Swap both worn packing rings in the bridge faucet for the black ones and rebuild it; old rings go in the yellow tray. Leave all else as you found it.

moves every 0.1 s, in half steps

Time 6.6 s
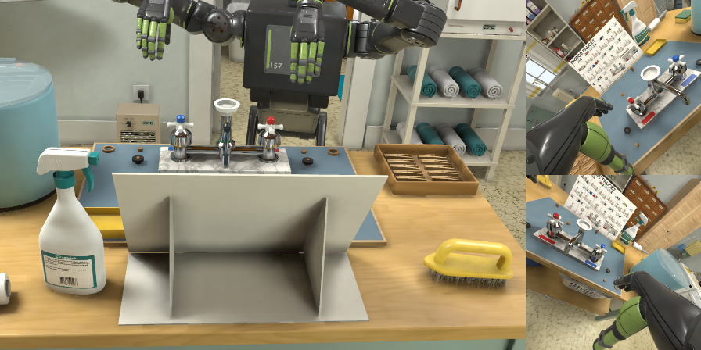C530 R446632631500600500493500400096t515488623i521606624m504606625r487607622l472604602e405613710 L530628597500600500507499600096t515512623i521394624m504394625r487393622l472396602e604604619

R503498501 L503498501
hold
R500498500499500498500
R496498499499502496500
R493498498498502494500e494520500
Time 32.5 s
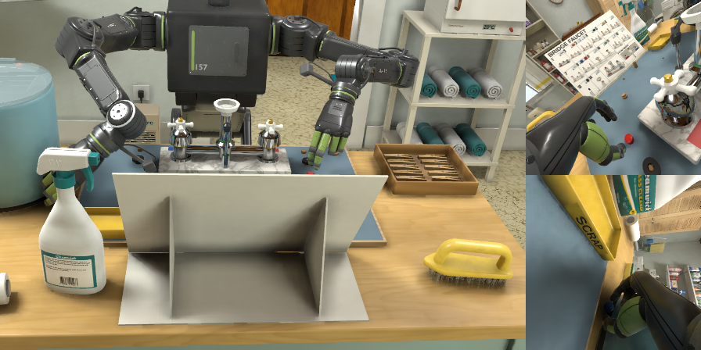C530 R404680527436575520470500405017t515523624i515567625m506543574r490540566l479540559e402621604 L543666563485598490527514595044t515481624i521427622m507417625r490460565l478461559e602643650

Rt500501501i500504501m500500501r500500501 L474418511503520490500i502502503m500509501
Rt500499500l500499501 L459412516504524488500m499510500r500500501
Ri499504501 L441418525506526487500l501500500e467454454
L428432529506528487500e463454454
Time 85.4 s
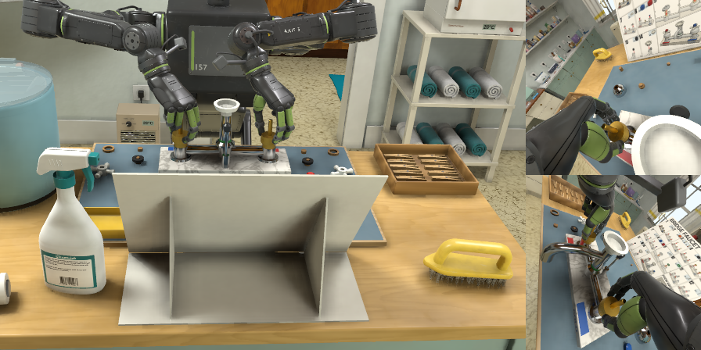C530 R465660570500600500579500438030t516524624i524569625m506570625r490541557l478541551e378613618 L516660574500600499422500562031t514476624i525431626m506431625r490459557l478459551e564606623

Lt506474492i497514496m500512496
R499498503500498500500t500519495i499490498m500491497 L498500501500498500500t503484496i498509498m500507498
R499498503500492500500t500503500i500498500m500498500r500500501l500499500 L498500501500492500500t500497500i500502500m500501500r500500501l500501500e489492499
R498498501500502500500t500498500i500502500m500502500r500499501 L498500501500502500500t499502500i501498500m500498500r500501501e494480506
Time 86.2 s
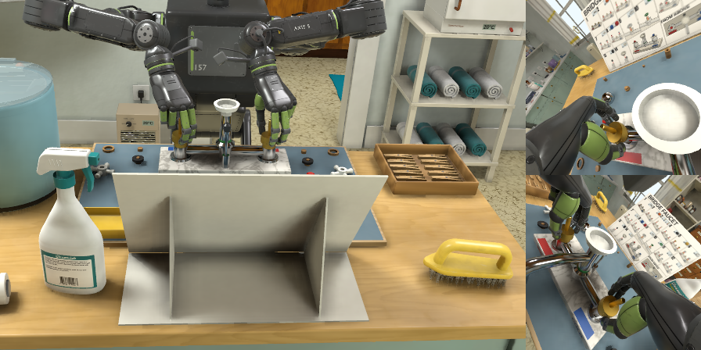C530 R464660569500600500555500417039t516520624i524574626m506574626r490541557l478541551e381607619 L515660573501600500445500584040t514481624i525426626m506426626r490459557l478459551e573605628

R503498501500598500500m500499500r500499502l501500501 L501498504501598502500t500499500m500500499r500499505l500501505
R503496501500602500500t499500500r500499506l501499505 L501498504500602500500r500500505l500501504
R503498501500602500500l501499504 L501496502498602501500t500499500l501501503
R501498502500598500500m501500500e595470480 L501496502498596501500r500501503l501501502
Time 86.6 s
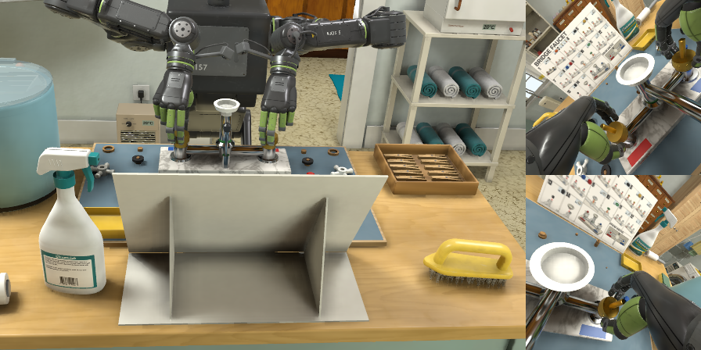C530 R465660569501600500477500403040t516519624i523574626m506574626r490540562l479540555e397598615 L515660574501600500524500597040t515481624i524426626m506426625r490460564l478461557e588614636

R499498503501590502500r500500502l500500502 L500498500498588501500l501500502
R499498504501560502500t500501500r500500502 L500498500499560503500r500500501
R499500504501524502500r500500502 L498496501501524502500
Rr500500502l500500502
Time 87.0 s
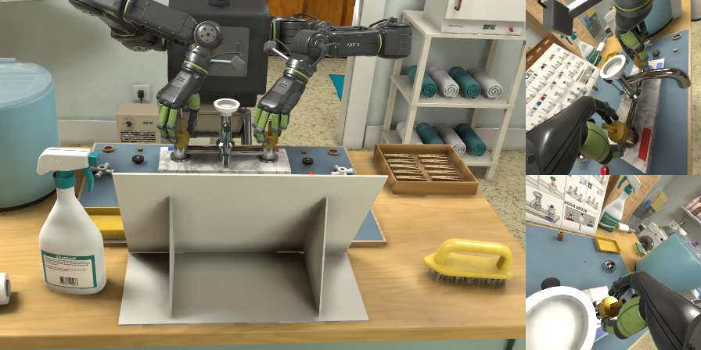C530 R465660569500600500438500422040t515519624i523574626m507574625r490540564l478540557e409595613 L516661573500600499563501578040t515481624i524426626m506426625r490460566l479461559e591620638

L496496501500500500500
Rl500500502 L499498503
Rr500500501
hold
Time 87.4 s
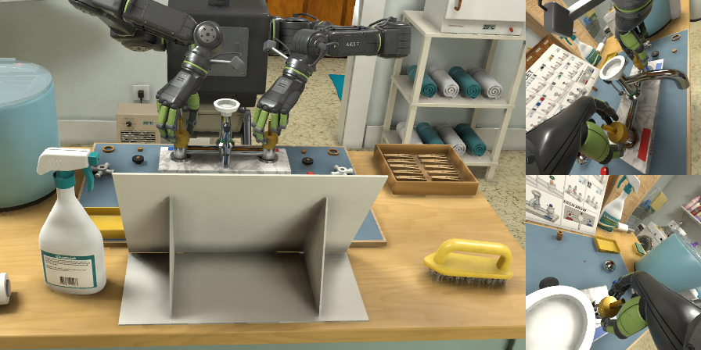C530 R465660569499600500437499422039t515520624i523574626m507574625r490540566l478540559e409595613 L516660573500600500563500578040t515481624i524426626m506426625r490460566l479461559e591620638

R500500500l501499501
L499500503
hold
hold
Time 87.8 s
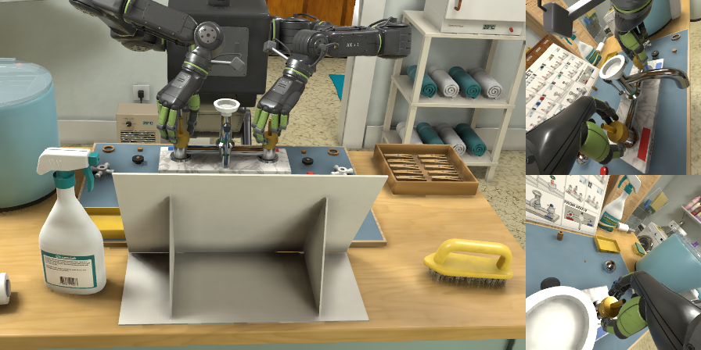C530 R465660569499600500437499422039t515520624i523574626m507574625r490540566l479539560e409596612 L516661573500600500563500578040t515481624i524426626m506426625r490460566l479461559e591620638

hold
R499498503499508498500t500505500i500493500m500495500 L498498501500508500500t500495500i500506500m500509501
R499498503499514498500 L498498501500514500500
R501498502500512500500t500505500i500493500m500495500 L498498501500512500500t500495500i500507500m500505500
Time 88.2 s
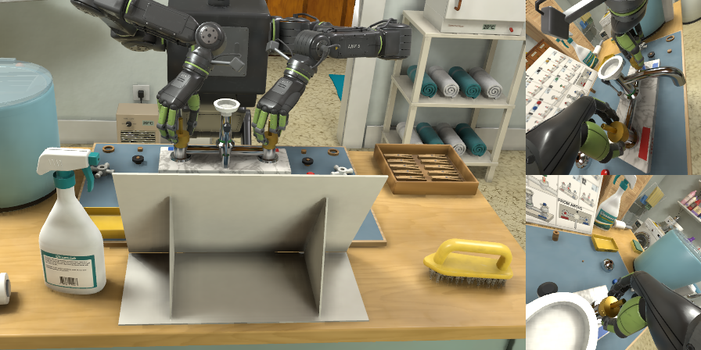C530 R465660569500600500433500426035t515521625i524571626m507571626r490540566l479539560e410596612 L516661573500600500568500574034t515479625i524430626m506430626r490460566l479461559e591621638

R501498502500502500500t500507499i500495499m500497499 L499498503500502500500t500494499i499504499m500503498
R499498503500468500500t502520495i499489497m499491497r500500497l500500498 L499498503500468500500t501479495i499509497m500509496r500500498l500499498e497480503
R499498503500430500500t504533489i498483495m499485494l500500497 L499498503500432500500t503467489i498515495m500515494r500500497l500500497
R499498503500410500500t505535487i498481494m499483493l501500497 L499498503500410500500t503467489i498516495m500516494
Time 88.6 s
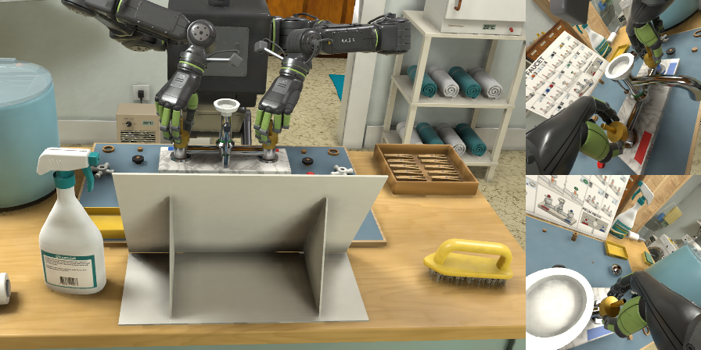C530 R465660569500600500460500408031t515524624i524570626m506570625r490540564l479539557e405596613 L516661573500600500541500591031t515477624i524431625m506430625r490460564l479461557e590617638

R499498503500402500500t505536486i498479493m500482493r500500497l501500497e410522520 L499498503500402500500t503474492i498513497m500514495r500500497l501500498
R499496503500400500500r500500497 L498498501500398500500t503470490i498516496m499516494r500500497l501499498
R499496503500398500500t504535487l500500498 L498498501500396500500t504466488i497517495m499518493l501499498
R501498502499400498500t504534488i496481494m499483494r500500497l500500498 L501498502500398500500r500500497l500500498
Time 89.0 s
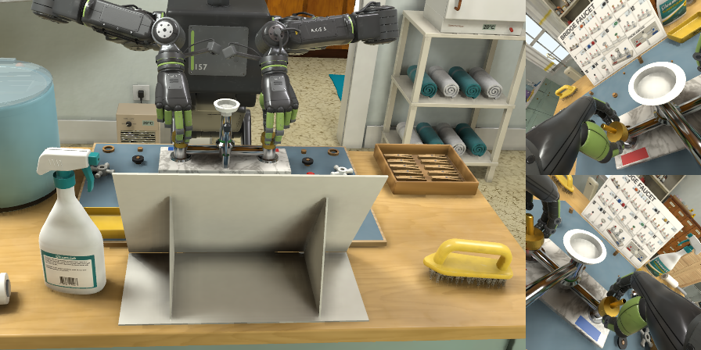C530 R465660570499600501523501403031t515524624i525569626m507570625r491540561l479539555e386603617 L516661573500600500477500597031t514477624i524432625m506431625r490460561l479460555e580609631

R501498502499404498500t504532489i496482495m499484495l500500498 L501498502502404499500t504467488m500517493l500500498
R501498502500410500500t504530490i497483495m499486495r500500497l500501498 L501498502502410499500t504468488i498515495r500500497l500500498e421482461
R501498502498432501500t504527492i498484496m499487496r499501498l500501498 L501498502500432500500t504469489i498515496m500515494l500499498e437480477
R501498502497466499500t503525492i498485496m500488496 L501498502500466500500t504470490i498514496r500499498
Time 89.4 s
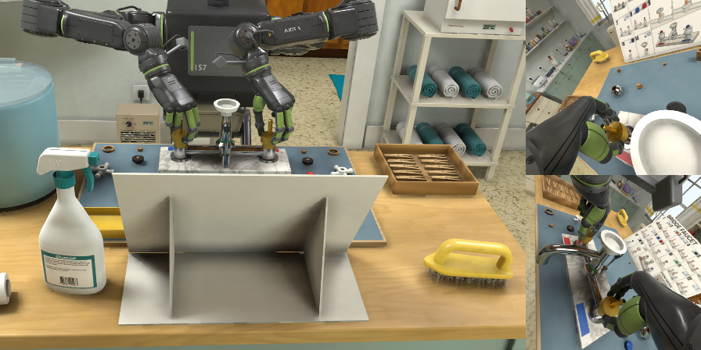C530 R465660569500600500578500437031t516523625i524570626m506569625r490540558l479540552e378613618 L516660573500600499422501563031t514477624i524432625m506431625r491460558l479460552e565605624

Rm500489496r500501499l500501499
Rt501524493i498485496r500501499 Ll500499499
Rt501526492i498484496l500501499 Lt504477493i499510497m499512496r499499499
R501498504500496500500t500513497i499492498m500494498 L501498502500498500500t502488498i499505499m500506499r500500499
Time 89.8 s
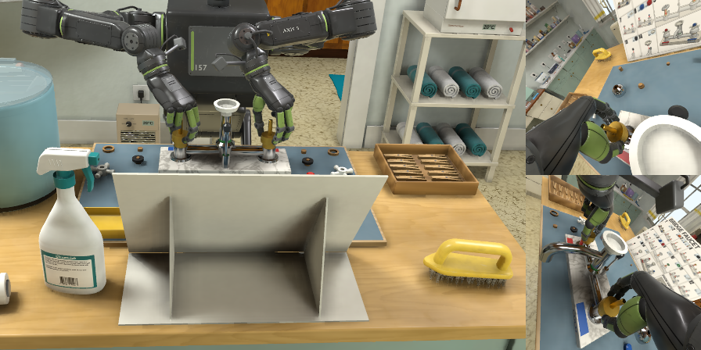C530 R465660569500600500579500438031t516523624i524570626m506569625r490541557l478541551e377614618 L516660573500600500421500562031t514477624i524431625m506431625r490459557l478459551e564604624

R501498504500490500500t501500500i500500501m500499500r500499501l500499500 L501498502500490500500t499500500i500501500m500501500r500501500l500501501e489490499
R501498502500508500500t501498500i500502500m500502500 L501498502500508500500t500502500i500498500m501498500r500501501e499478511
R501498502501548502500t501496500i500504500m500504500e513466506 L501500502500546500500t500503500i500496500m500496500r500500501e531486523
R501498504501576502500t500496500i500504499m500504500 L501498504500576500500t501503500i500496500m500496500
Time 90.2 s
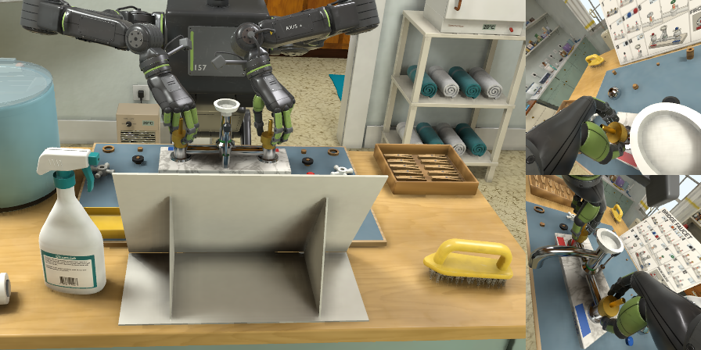C530 R464660569500600500565500424038t517520625i524573626m506573626r490540558l478540552e378611619 L515661573500600500435500576038t514480624i524428625m506427626r490460558l478460552e565601626

R505496502500588500500t500497500m500503500 L504498505500588500500
R504496501500594500500 L503498503500594500500t500502500
R503498501500598500500i500501500r500500501l501500501e573448484 L501498502501598502500t500500499m500500499r500500502l500500502
R500498500498602501500t499501500m500499500r500500503l501499503 L501498502501602502500t500499500r500500506l501501505
